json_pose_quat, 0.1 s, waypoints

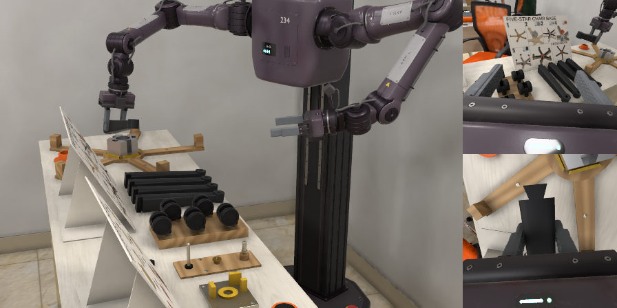R 463 -442 153, 14 -9 -99, -96 24 -16, 41. L 379 241 280, 61 -78 -15, -79 -61 -2, 110. Base. Camera 1559 1368 735, -64 -71 -31, -74 67 0
{"right": {"position": [0.463, -0.442, 0.153], "rotation": [0.029, -0.610, 0.788, -0.077], "gripper": 0.041}, "left": {"position": [0.379, 0.241, 0.280], "rotation": [0.280, 0.677, -0.338, 0.590], "gripper": 0.110}, "base": [0.000, 0.000, 0.000]}

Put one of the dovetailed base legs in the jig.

{"right": {"position": [0.447, -0.498, 0.153], "rotation": [0.002, -0.503, 0.862, -0.063], "gripper": 0.029}}
